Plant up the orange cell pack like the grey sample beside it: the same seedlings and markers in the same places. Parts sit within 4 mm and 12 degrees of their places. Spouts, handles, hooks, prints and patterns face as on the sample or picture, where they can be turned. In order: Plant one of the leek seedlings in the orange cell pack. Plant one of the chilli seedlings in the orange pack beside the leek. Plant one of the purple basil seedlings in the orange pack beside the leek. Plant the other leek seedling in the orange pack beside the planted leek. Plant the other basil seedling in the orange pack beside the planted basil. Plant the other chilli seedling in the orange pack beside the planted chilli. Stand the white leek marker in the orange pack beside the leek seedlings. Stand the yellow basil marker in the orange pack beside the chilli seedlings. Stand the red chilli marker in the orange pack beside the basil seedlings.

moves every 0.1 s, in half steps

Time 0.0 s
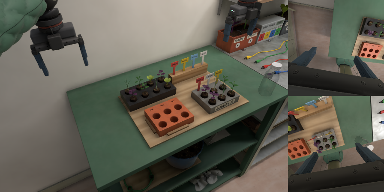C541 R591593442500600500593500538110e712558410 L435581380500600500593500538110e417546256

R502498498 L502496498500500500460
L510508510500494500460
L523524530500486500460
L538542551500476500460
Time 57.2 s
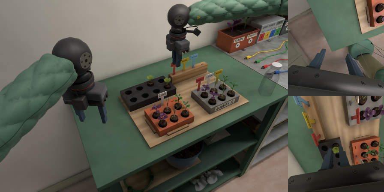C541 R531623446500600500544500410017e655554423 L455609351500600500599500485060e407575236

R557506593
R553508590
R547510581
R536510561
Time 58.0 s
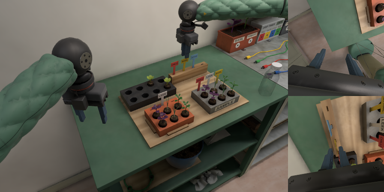C541 R544628469500600500544500410017e663561425 L455609351500600500599500485060e407575236

hold
R502518500e483512505
R502540502500498502500e485520507
R500540500e484526509
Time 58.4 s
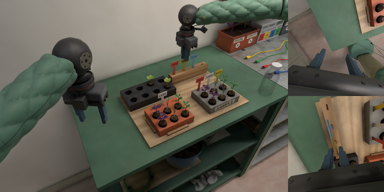C541 R544633469500600500545500411017e663563426 L455609351500600500599500485060e407575236

R502526500
R502510498
hold
hold
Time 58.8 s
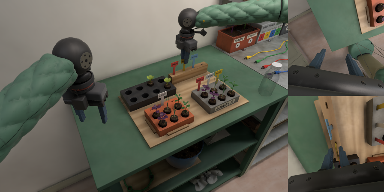C541 R544636469500600500545500411017e663564426 L455609351500600500599500485060e407575236

R502498498500500500482
hold
hold
hold
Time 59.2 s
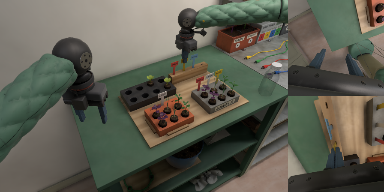C541 R544636469500600500545500411001e663565426 L455609351500600500599500485060e407575236

R502492498
R502470498
R503444496
R498426486
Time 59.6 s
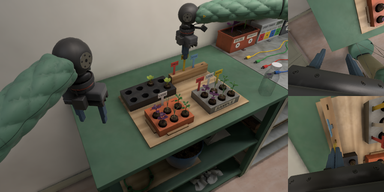C541 R544628469500600500545500411001e663562426 L455609351500600500599500485060e407575236

R493422470
R482448442e479474492
R472480416e474482496
R466500405e472492499
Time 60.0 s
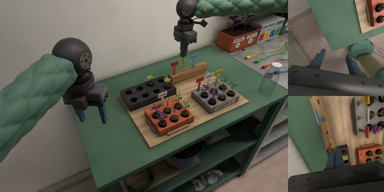C541 R538620455500600500545500411001e662556423 L455609351500600500599500485060e407575236

R466508405e469496501
R468512405e465496500
R468514405e464496500
R468514405
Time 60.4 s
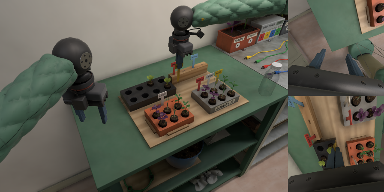C541 R531623435500600500545500411001e657553422 L455609351500600500599500485060e407575236

R468516405
R472518418
R476520429
R483520446
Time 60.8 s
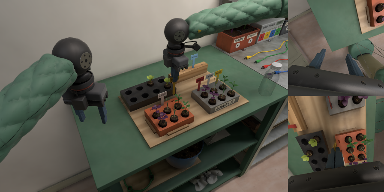C541 R524628418500600500545500411001e650552422 L455609351500600500599500485060e407575236

R491516468
R498506486
hold
hold
hold
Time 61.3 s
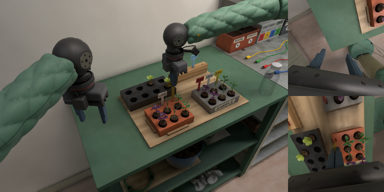C541 R523630415500600500545500411001e648553422 L455609351500600500599500485060e407575236

R502506498 L502496498
R502518498e485510504
R502528498
R502532498
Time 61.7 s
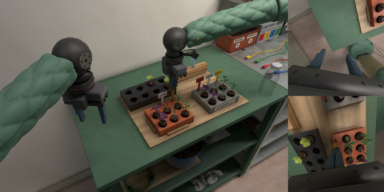C541 R523634415500600500545500411001e648553423 L455609351500600500599500485060e408575236

R502530498
R502524498
R502514498
R502504498500500500512
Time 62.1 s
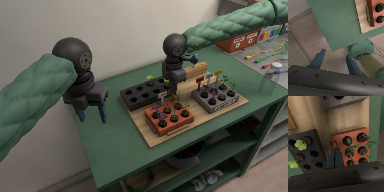C541 R523639415500600500545500411001e647556424 L455609351500600500599500485060e407575236

hold
hold
R504498501
R504494501
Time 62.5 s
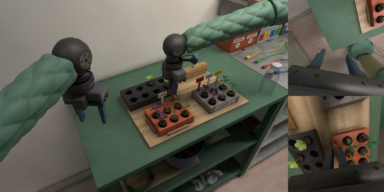C541 R523639415500600500545500411012e647556424 L455609351500600500599500485060e408575236

R502472498
R502446500500500502505
R506426515e499478492
R510424536
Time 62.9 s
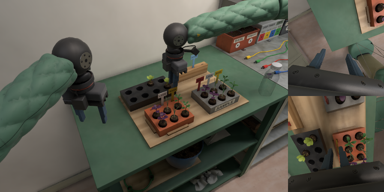C541 R524628418499600500545500411017e649553423 L455609351500600500599500485060e407575236

R513442563
R516472586
R516494596
R517500600e492522509
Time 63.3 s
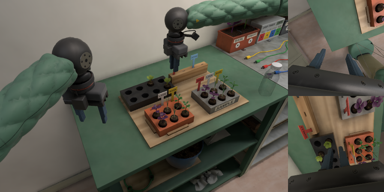C541 R526623436499600499545500411017e652554423 L455609351500600500599500485060e407575236

R518504596
R516506594
R516510584
R514512573
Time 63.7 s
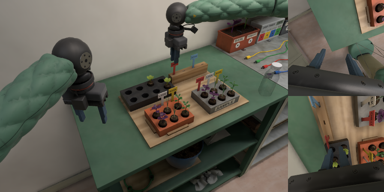C541 R529625456499600499545499411017e653558425 L455609351500600500599500485060e407575236

R511514553
R507516532
R504508515502502500500
hold
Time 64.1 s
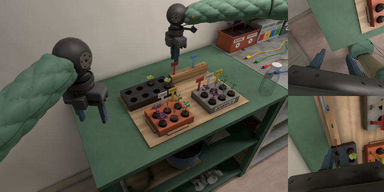C541 R530628462499600500544500410017e652561426 L455609351500600500599500485060e407575236

hold
hold
R502518498500498498500
R502538498e479520506
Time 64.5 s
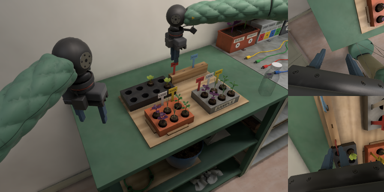C541 R530629462500600500545500411017e652561426 L455609351500600500599500485060e407575236

R502540498
R504524499
R504512499
hold
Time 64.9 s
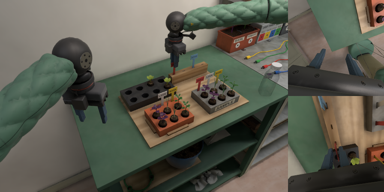C541 R530636462501600500545500411017e651564426 L455609351500600500599500485060e407575236

R502496498
R502496498500500500482
hold
hold
hold
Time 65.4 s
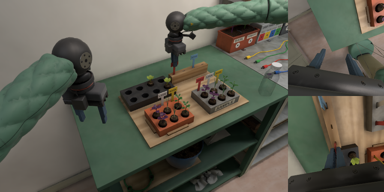C541 R530636462501600500545500411001e651564426 L455609351500600500599500485060e407575236

hold
hold
R502482498
R502458498
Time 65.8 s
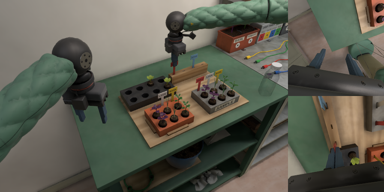C541 R530635462501600500545500411001e651563426 L455609351500600500599500485060e407575236

R499432492
R495416481
R483418458e474466487
R469442434e466470488
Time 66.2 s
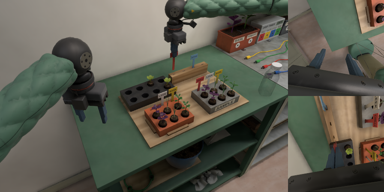C541 R528619458500600500545500411001e650556424 L455609351500600500599500485060e407575236

R459468420e459480491
R456490413e454490494
R458506412e454498496
R458514412e452500496
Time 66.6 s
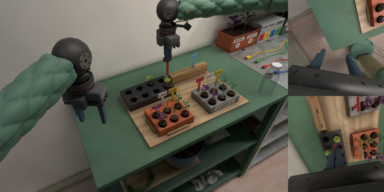C541 R518616440501600500545500411001e644551422 L455609351500600500599500485060e407575236

R458518412
R456522411
R456524411
R457526409
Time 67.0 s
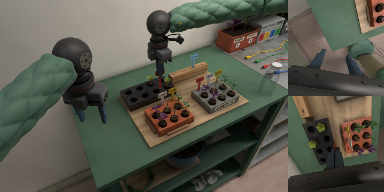C541 R508622421501600500545500411001e634550420 L455609351500600500599500485060e408575236

R461526418
R466526427e444508492
R475522443e452508494
R484518461e464512498
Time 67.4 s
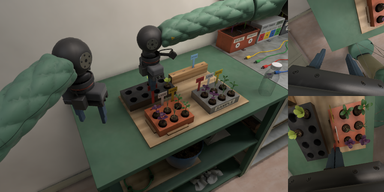C541 R501628406501600500545500411001e625550419 L455609351500600500599500485060e408575236

R494514479
R499506492
hold
R502496498
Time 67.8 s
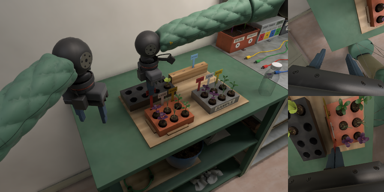C541 R499630403501600500545500411001e623551418 L455609351500600500599500485060e408575237

hold
R502502498
R500510498500502502500
R500520500
R502530500
